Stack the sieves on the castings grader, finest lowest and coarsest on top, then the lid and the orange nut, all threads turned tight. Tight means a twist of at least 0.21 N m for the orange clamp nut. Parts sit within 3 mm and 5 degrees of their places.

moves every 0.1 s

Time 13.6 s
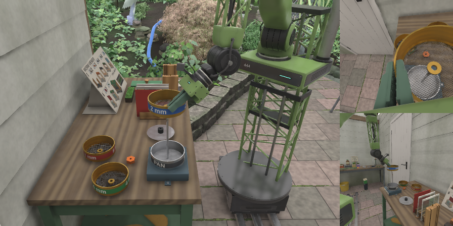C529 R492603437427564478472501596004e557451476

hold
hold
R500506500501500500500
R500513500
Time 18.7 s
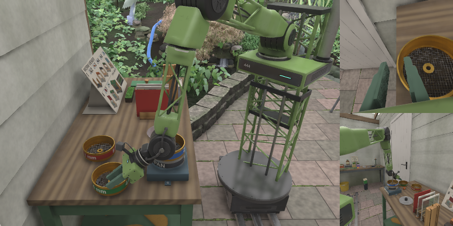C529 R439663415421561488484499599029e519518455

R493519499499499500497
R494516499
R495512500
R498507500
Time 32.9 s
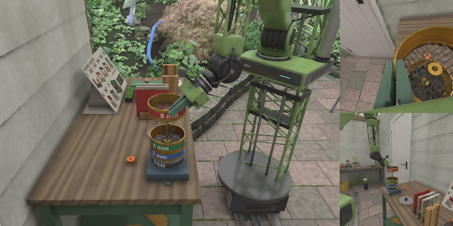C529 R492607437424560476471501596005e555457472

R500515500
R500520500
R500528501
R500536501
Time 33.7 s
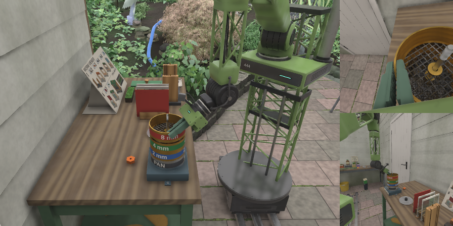C529 R492629437424560476471500596005e546477459

R500505500
hold
hold
R500501500500500499520
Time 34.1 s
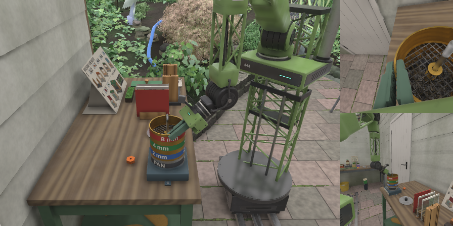C529 R492631437424560476471501596005e545478458

hold
hold
hold
hold
hold
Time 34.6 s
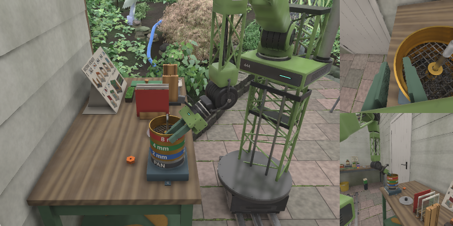C529 R492632437424561476471501596026e545478459

hold
hold
R500489501
R503477501
R517471506500502500500
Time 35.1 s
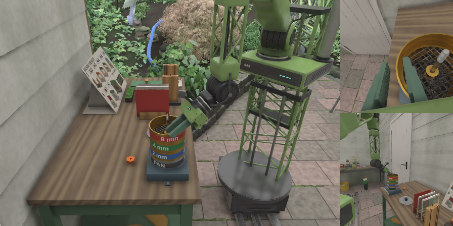C529 R493625437424561476471501596026e547473461

R533474510500503500505
R544485515500505499500
R548498522501508498507
R541511532501511498500
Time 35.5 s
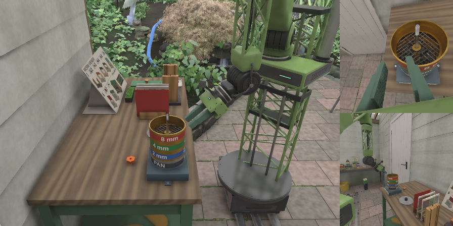C529 R510620444424562482478501598036e561465459

R531519541501512498503
R514526548501513497500
R500529550500513497500
R488530550500511498500
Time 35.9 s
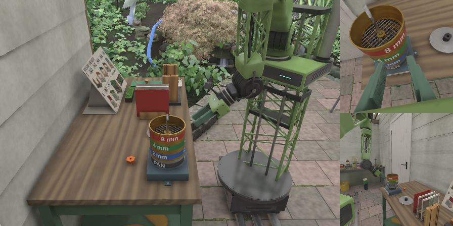C529 R517631466424565497498502600039e558474453

R481529548501509498505
R477528545501508498500
R474528543500508499500
R472528542500507499500
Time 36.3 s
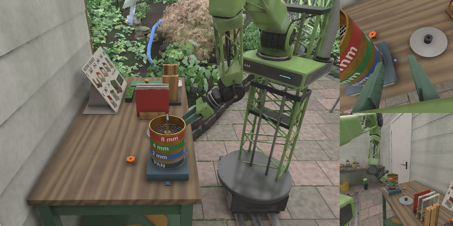C529 R508642483425566506509501600044e538488456

R470527541500506499504
R470526541501506499500
R470526540501506499500
R471526539500506498500
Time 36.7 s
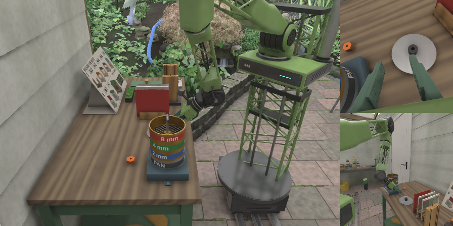C529 R493655502428568514519500598048e515501468

R472524537500505499503
R479519528500503499500
R486513519500502500500
R493506510
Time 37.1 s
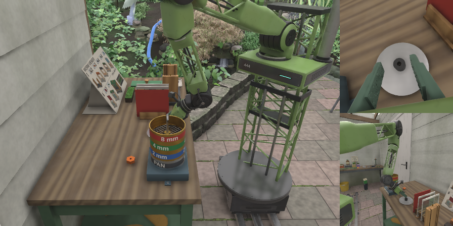C529 R486662513429569517523500597051e500509480

hold
hold
hold
R497507500
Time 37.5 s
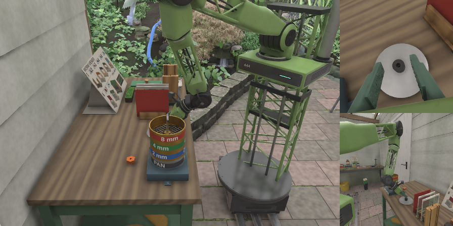C529 R485663514429568517523500597051e500510481

R495515501500501499497
R493519502
R493519502500500500496
R494516501
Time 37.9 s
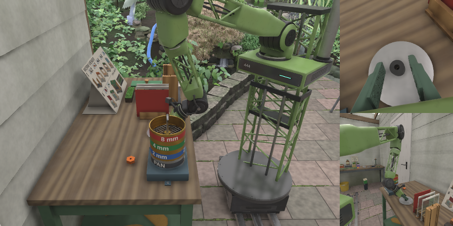C529 R482671515429569518524500597045e496517482

R495513501
hold
hold
R500500500
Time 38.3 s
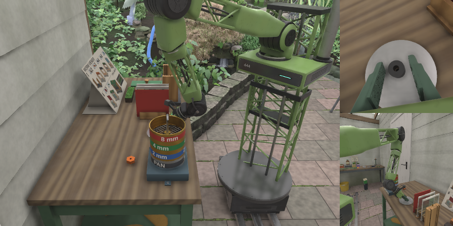C529 R481673515429569518524500597045e494520482

hold
R500500500500500500460
R500500500500500500460
R500500500500500500460
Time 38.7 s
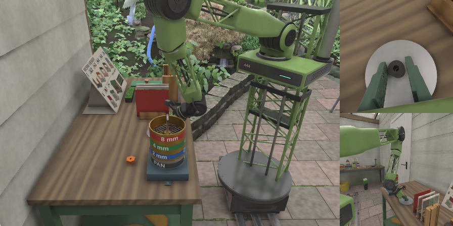C529 R481673515429569518524500597027e494521482

R500500500500500500467
hold
hold
hold
hold
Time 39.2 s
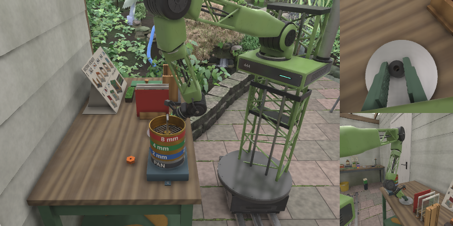C529 R481673515429569518524500597026e494521482

R500489500
R500476499
R499462496500499500500
R497454491500498500500
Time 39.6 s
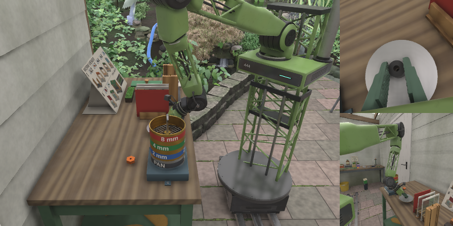C529 R481666514429569517524500597026e498510484

R496449485500496500500
R495449480500495500500
R494450477500494500500
R494451475500493500500
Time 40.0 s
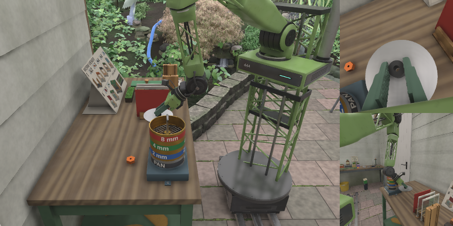C529 R478642506429569512516500599026e510484488

R495452473500492500500
R497454470500492500500
R499455467500491500500
R501457464500489501500
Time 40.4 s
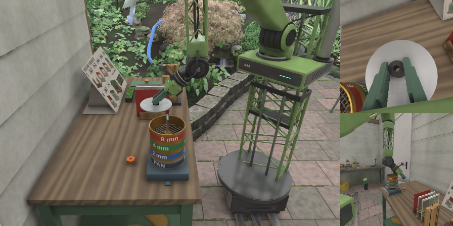C529 R477622493428569503504499600026e525463493

R503461460499488501500
R507466456499488500500
R512473453500487500500
R516480451500487500500
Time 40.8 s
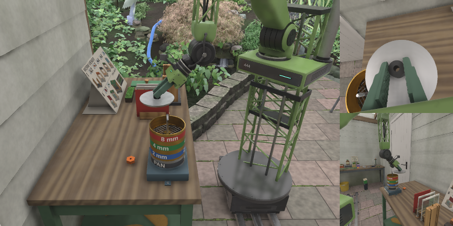C529 R479608477428569492488500599026e540450494

R519490451500489500500
R520498454500491500500
R516503465500494500500
R511504478499496500500
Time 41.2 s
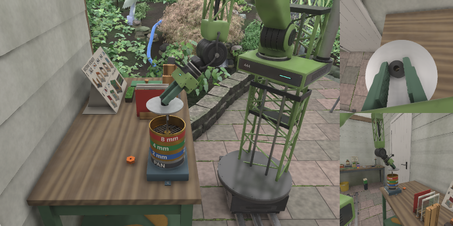C529 R487605457430569481473499596026e549449486

R506502490
hold
R500500500
hold
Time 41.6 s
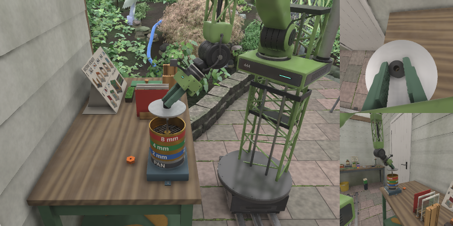C529 R489606453430569479471500596026e550450485

R500501500
R500507500
R500513500
R500515500
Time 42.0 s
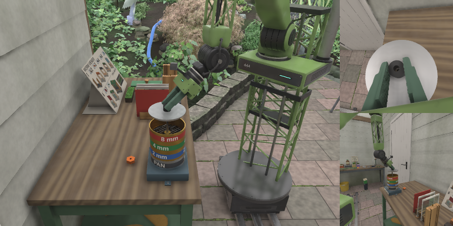C529 R489609453430569479471500596026e548452483

R501514500
R501515500
R500517500
R500520500
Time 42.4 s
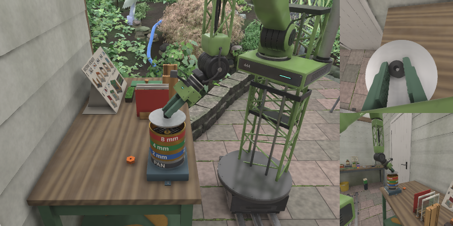C529 R489617453430569479471500596026e545458479

R500522500
R500518500
R500512501
R500505501
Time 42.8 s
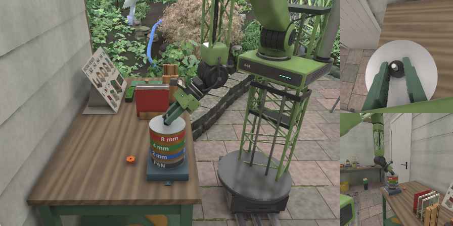C529 R489624453430568479471500596026e541465474

R500502500
hold
hold
R500501500501500500521
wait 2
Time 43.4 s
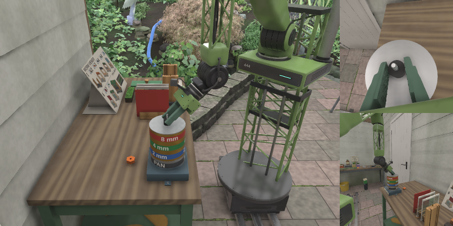C529 R489624453430569479471499596034e541466474

hold
hold
hold
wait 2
R500489500
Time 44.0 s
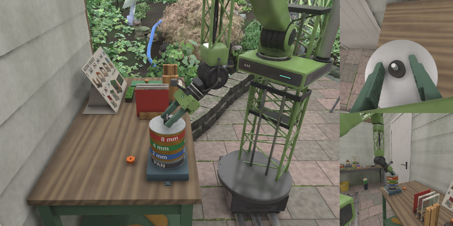C529 R489624453430569480471499596047e541466474

R497478499500501500500
R485475497502505501500
R471481493506508501500
R464495492507512500500
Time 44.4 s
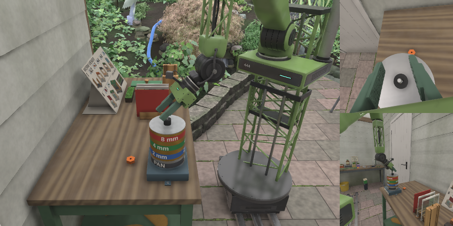C529 R483615451429569487477495597047e544459478

R464506493507514499500
R467513494507514497500
R473516497505513494500
R479516500503513492500
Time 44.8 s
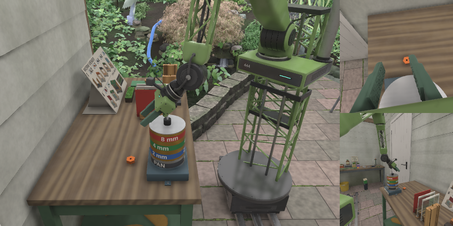C529 R470619449430572506495487599047e539465475

R481517500503513491500
R484519500502513490500
R487520502499512488500
R489521504497511487500
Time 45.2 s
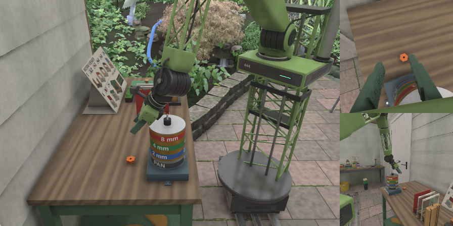C529 R462628449446582521513484598047e532473474

R490522504496511487500
R491524504494510487500
R492526505493509486500
R494526506492509486500
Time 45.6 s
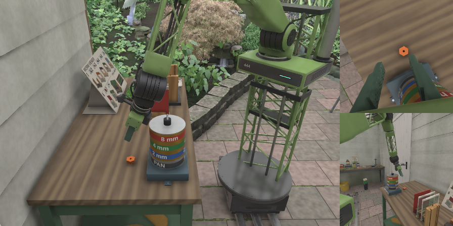C529 R458637451464591521524487596047e522480478

R495529506491509487500
R495532508490509488500
R496534511490510488500
R498537513490510489500
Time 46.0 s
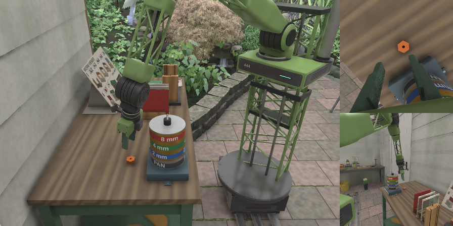C529 R456650454485598512535494593047e510489483

R499540515491509490500
R500537515493507492500
R501527511495505495500
R501515507497504497500
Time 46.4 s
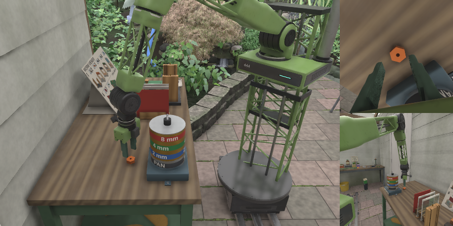C529 R455667461499600501547500588047e499500489

hold
R500501501500500500500
hold
hold
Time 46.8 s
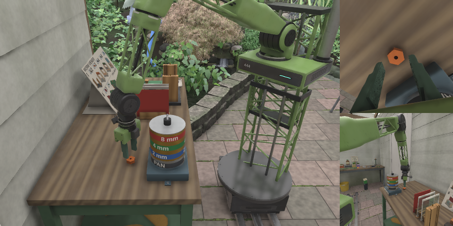C529 R455668461500600500548500588047e498501490

R500507500
R501514500
R501519499
R500519500500500500496
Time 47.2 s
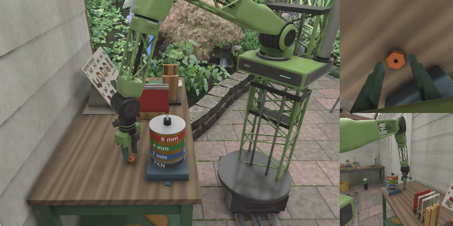C529 R456673461500600500548500588047e497505488

R500516500
R500512500
R500506500
hold
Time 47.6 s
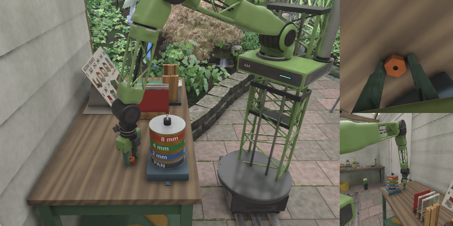C529 R456678461500600500548500588043e495510487

hold
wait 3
R500500500500500500460
R500500500500500500460
R500500500500500500460
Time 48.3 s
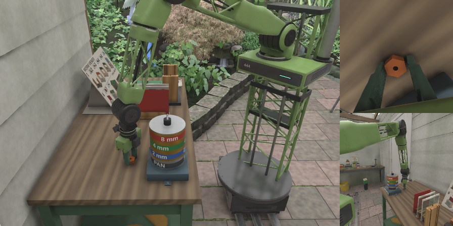C529 R456678461500600500548500588035e495510487

R500500500500500500466
hold
hold
hold
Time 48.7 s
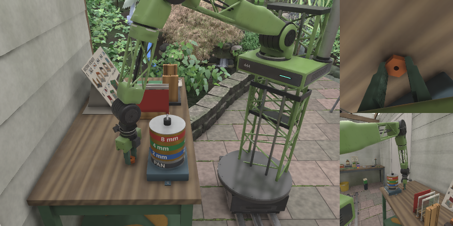C529 R456678461500600500548500588032e495510487

hold
R500489500
R500477499
R502462499500498500500
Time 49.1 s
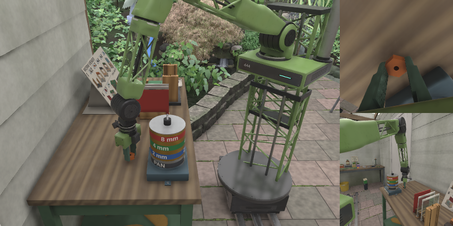C529 R456672461500600500547500588032e497506488

R504454498500495500500
R507448496499492501500
R509447494499490502500
R510448493499488503500
